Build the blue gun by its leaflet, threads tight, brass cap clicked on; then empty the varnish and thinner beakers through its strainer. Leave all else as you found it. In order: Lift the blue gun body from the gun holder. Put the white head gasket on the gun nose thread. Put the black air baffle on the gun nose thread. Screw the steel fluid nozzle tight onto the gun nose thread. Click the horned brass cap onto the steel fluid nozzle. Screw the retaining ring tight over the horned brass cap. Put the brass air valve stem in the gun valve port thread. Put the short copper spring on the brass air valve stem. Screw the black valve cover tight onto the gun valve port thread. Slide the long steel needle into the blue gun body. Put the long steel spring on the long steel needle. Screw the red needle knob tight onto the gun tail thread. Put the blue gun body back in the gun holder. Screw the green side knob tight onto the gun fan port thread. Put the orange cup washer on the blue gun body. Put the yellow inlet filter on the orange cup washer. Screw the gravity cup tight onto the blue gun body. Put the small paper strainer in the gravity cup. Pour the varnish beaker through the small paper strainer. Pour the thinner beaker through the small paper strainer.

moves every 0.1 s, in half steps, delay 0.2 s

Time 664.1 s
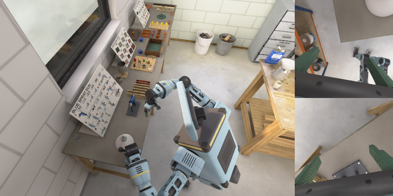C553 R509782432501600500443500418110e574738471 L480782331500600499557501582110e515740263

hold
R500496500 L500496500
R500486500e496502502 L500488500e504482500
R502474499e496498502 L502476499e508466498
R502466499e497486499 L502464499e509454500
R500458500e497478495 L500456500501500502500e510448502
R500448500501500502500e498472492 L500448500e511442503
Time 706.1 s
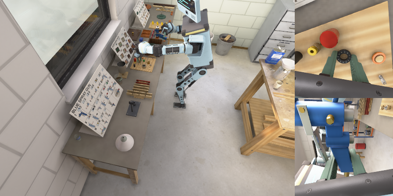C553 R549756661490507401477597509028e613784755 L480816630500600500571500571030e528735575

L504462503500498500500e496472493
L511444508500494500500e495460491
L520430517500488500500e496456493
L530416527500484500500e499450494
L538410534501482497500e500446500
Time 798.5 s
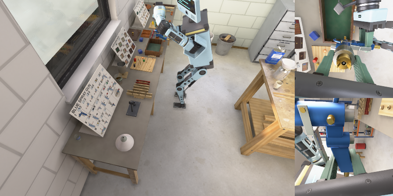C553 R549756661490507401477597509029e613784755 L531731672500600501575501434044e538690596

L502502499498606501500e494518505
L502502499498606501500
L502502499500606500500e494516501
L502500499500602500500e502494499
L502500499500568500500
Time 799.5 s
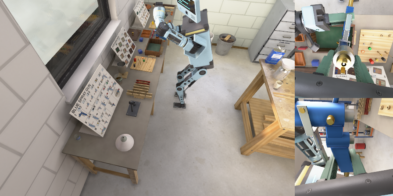C553 R549757660490507401477597509029e613784755 L531731672500600501458501409044e536693597

L500500500500544500500
L500500500500588500500e496514500
L500500500498604501500
L501500497498598501500e497510504
L501500497498562501500
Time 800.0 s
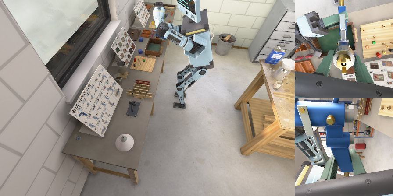C553 R549757660490507401477597509029e613784755 L531731672500600501425501434044e536695598

hold
L500500500500506500500
hold
hold
L500500500501500502510
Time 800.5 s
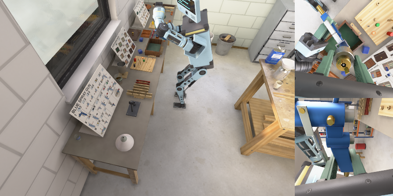C553 R549756661490507401477597509029e613784755 L531731672501600500406501466044e535696598

hold
hold
hold
L500500500500492500500
L500500500500454500500
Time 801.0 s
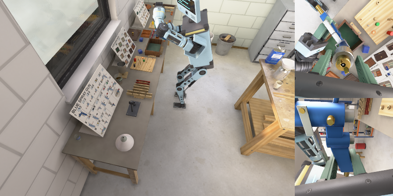C553 R549756661490507401477597509029e613784755 L531731672500600501406500466054e535696597

L500500500500414500500e505484497
L500500500500396500500
L502498499502392499500
L500500500502392499500e506482495
L500498500499390498500
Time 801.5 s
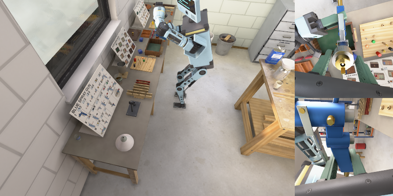C553 R549756661490507401477597509029e613784755 L531731672500600501453501412054e536693597

L501498502499390498500
L503500501500392500500e509480495
L500500500500392500500
L499498498502390499500e511476494
L500500500502392499500
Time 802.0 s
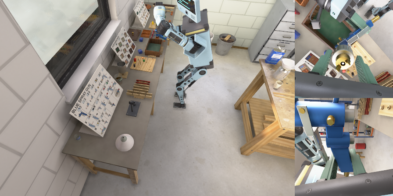C553 R549756661490506401477597509029e613784755 L531731672500600501560500420054e539688596

L500500500500392500500
L501500502500392500500e513476500
L500498500500392500500
L502498499502392499500e517472498
L500500500501390497500
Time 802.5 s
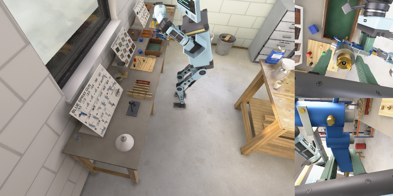C553 R549756661490506401477597509029e613784755 L531731672499600501600501500054e542682595

L500498500501390497500e519474501
L501498502502392499500
L502500499500392500500e522472502
L502500499500400500500
L500498500502438499500
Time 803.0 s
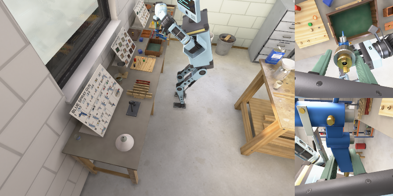C553 R549756661490507401477597509029e613784755 L531731672500600500552500586054e547675596

L500500500502478499500
hold
hold
L500500500500500500493
hold
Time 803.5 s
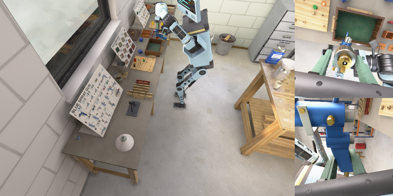C553 R549756661490507401477597509029e613784755 L531731672500600501526499597054e548673596

L500500500500500500493
hold
L502500499500500500493
hold
L500500500500508500500
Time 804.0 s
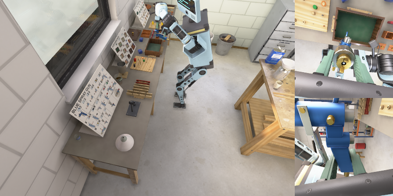C553 R549756661490507401477597509029e613784755 L531731672500600501526499597043e548673596

L500500500498546501504e481524499
L502500499498588501500
L499502498498606501504
L501500497498610501500e482526500
L501502497498610501500
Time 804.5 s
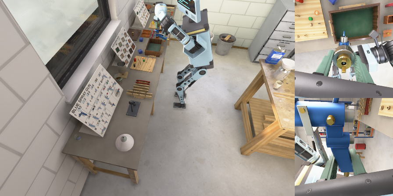C553 R549756661489507401477597509029e613784755 L531731672500600501571499570044e544679595

L500502500498610501500e488522502
L500500500498608501500e494512501
L500500500499606503500
L502500499499608503500e491516500
L500502500500604500500
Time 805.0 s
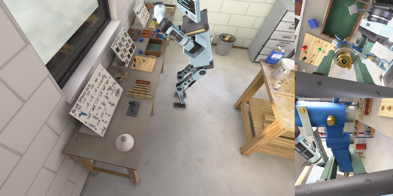C553 R549756661489506401477597509029e613784755 L531731672500600501597500477044e540684595

L503500501500568500500
L502502499500526500500
hold
hold
L503502501498546501504e501500502
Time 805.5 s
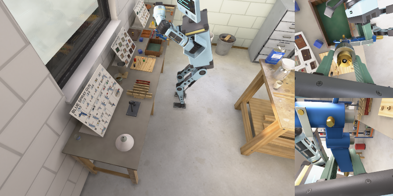C553 R549757660489507401477597509029e613784755 L531731672500600501575501433044e539688596

L503502501498592501500
L503502501500610500500
L504502498499604498500e491520505
L503502496497566499500
L503500496498524501500
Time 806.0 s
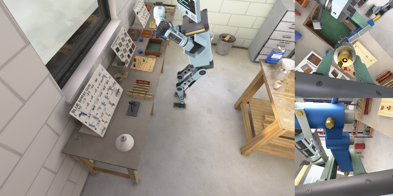C553 R549757660490508401476597510029e613784755 L531731673500600501507501400044e537691596

hold
hold
L504502498497548499500
L504502498497592499500e495516503
L504502495497612499500
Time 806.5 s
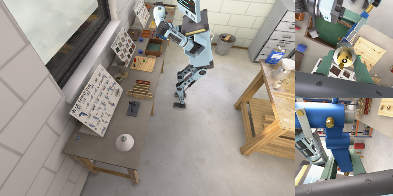C553 R549757660490508401475596510029e613784755 L531731673499600502490502401044e537692597

L506502495497606499500e495514503
L504504495497566499504
L505502497497524499500
L505504497497506499504
hold
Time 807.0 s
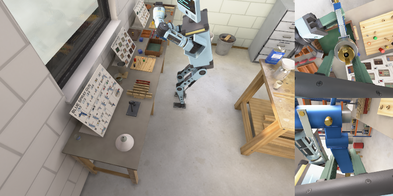C553 R550757660491509401475596511029e613783755 L530730673499600502429501430041e536695597

hold
hold
L504504495497502499513
hold
hold
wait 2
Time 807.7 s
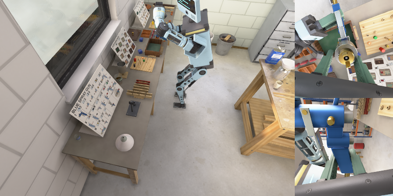C553 R549756661490507401477597509028e613784755 L531731672500600501428500431053e536695597

hold
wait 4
L500488500
L503466501e515466503
L503450501502498499500e521454505
L502444499e519462506
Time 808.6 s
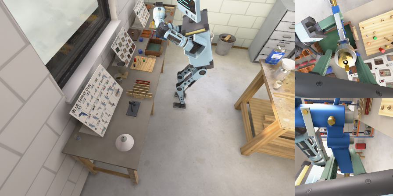C553 R549756661490507401477597509028e613784755 L531729672500600500428500431053e537692598

L494446489500492500500e518464500
L481446476500482500500e519458485
L464462458500474500500e508470469
L448486439500468500500e493490452
L440514432500466500500e483508441
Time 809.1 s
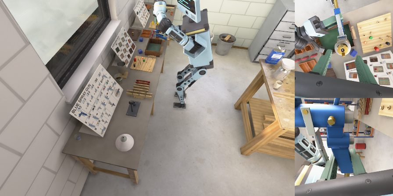C553 R549756661490506401477597509028e613784755 L527714667500600500437500422053e542682595

L442542436500466500500e478522440
R504494498499500494500 L446560440500464500500e475532439
R511488499496502479500 L451568444500464500500e478532444
R514486497495504469500 L454574447499464498500e482532448
R516484496493504465500 L456576451500464500500
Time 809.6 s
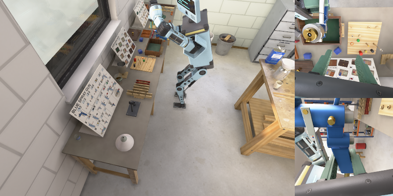C553 R549756660490506401482598508028e613783756 L513724652500600501463501407053e536688578

R514482497493504465500 L457578452500464500500
R514482497494504467500 L457580452500466500500
R512480496494504467500 L458582454500464500500e490534464
R510478497494504467500 L461582455500464500500e490540464
R507478496493504465500 L461582455498464501500e491546469
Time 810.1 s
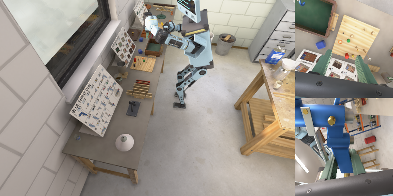C553 R553752660488505401517599503028e615779760 L501745638501600501496501400053e532698567

R504480498493502465500 L462586457500466500500
R496476500494502467500 L462580457500466500500
R489482501494504467500 L462586457500464500500
R485484501492504468500e485484510 L464584460500464500500
R483486502492504468500 L466586461500464500500e497538486
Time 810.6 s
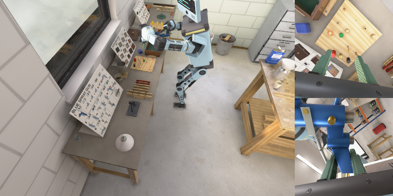C553 R554746659487504401550586496028e612775763 L491768626501600500529500404053e530711559

R481488503494504467500 L472582467499468503500e496536493
R481490503493502465500 L478572475499472503500e498532496
R479494504491502466500 L487558484500480500500
R479494502492504468500 L495542494
R479494502492504468500 L500524500
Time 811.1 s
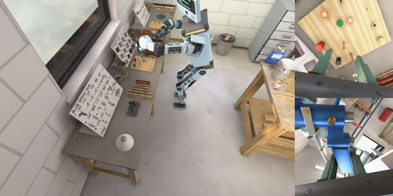C553 R548744660485502401579561489028e609771764 L483791617501600500557500418053e529720557

R479494504493502465500
R479496504493502465500 L500500500
R479496504491502466500
R479498504491502466500
R479496504491502466500e488486506
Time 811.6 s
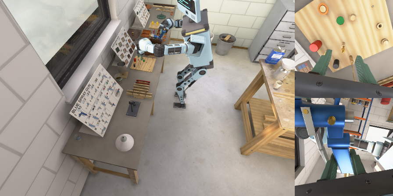C553 R542743661483500401594529484028e605769764 L483794617501600500558500418053e529722558

R479496504492504468500
R479498504493504465500
R479498504493502465500
R479498502491502466500
R479498502490502464500
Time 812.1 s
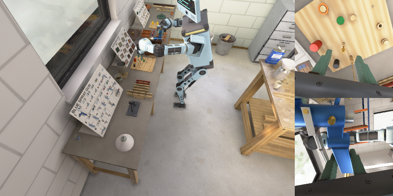C553 R537742662481499402598498481028e602766765 L483794617500600500558500418053e529722557

R479498504490502464500
R479498504491502466500
R479498504490500464500e489488501
R479498504490500464500e489488501
R479500504490502464500e489490501
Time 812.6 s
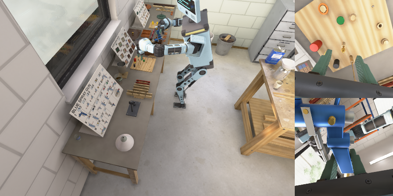C553 R531742662479498402591463481028e599764765 L483794617500600500558500418053e529722557

R479500502490502464500e489492501
R479498504490502464500e488490499
R479498504489500465500e490490498
R479500504489500465500
R477500503490502464500
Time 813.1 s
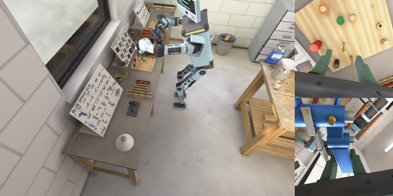C553 R525742664477496403573433486028e596762765 L483794617500600500558500418053e529722557

R478500505490502463500
R479500504490500463500
R481500503488500464500e489506492
R479498504488500464500e490510489
R479500504489500465500e492510489
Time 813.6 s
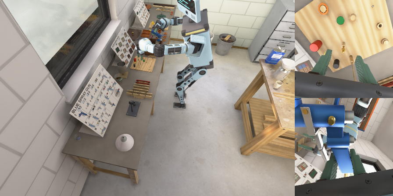C553 R519743665476495403545411493028e593761763 L483794617500600500558500418053e529722557

R483498502492500472500e493506490
hold
hold
hold
R501498502499500498500
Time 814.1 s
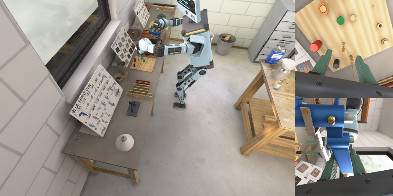C553 R516743665475494403524403500028e592763761 L483794617501600500558500418053e529722557

L498508501500500500493
L498522501
L498530501500500500493
L498532501
L498528501500500500493
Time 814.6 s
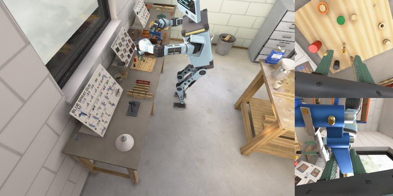C553 R516743665475494403524403500028e592763762 L483798618501600500558500418039e529725558

L500528500
L499520498501500502493
L499510498
L502502499500500500496
hold
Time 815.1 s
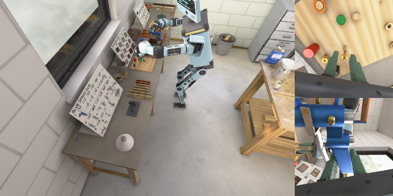C553 R516743665475494403524403500028e592763762 L482804618500600501558500418025e529728559

hold
hold
L500500500500500500494
hold
L500500500500500500494
hold
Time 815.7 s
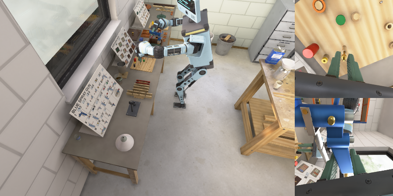C553 R516743665475494403524403500028e592763762 L482804618500600500558500418015e529728559

L500500500500500500497
hold
L500496500500500500497e499490503
L500484500
L500468500
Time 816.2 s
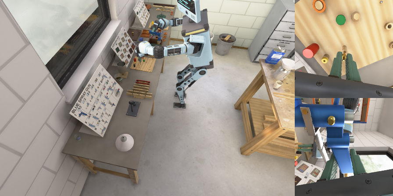C553 R516743665475494403524403500028e592763762 L482804618500600500558500418010e529727559

L502462499
L503458501500498500500
L505450506500494500500
L512438514500488500500
L521424523500482500500e502456504
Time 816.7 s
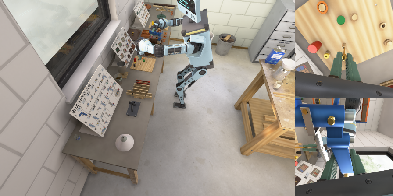C553 R516743665475494403524403500028e592763761 L483795618500600500559500419009e529722558

L528414533500478500500e503448510
L534410539498476501500e504446516
L537410541497476499500
L538410543499476498500
L536412544500476500500
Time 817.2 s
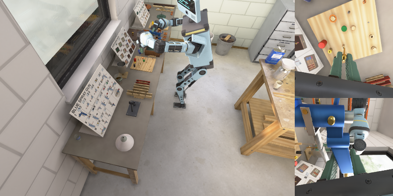C553 R516743665475494403524403500028e592763761 L489773626499600500573500431009e530709561

L539414545500476500500
Re500500500 L540414547500476500500e512448532
L539416545500476500500e516444535
L539416545500476500500
L543416548500476500500
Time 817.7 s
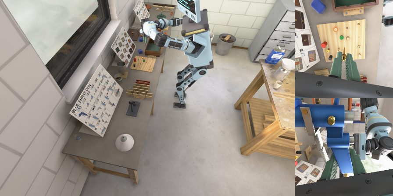C553 R516743665475494403524403500028e592763761 L501747639499600499588500452009e533696569

L544416549500476500500
L545420551500476500500
L546424553500476500500e528454553
L550428557500476500500e532454558
L555438562500476500500e532462562
